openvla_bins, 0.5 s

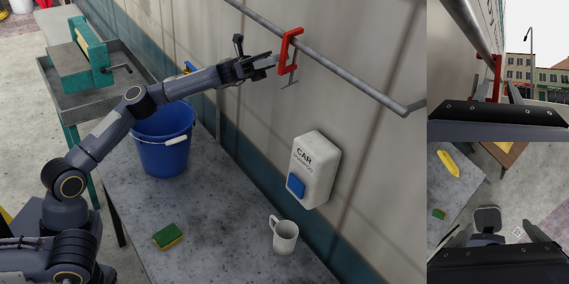R -221 351 764, 0 75 66, -27 63 -73, 110. L 172 -222 1041, 55 0 -84, -77 37 -51, 40. Camera 1213, 0 -75 -66

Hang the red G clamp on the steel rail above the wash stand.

128 128 128 128 128 128 255 67 142 148 128 128 128 92
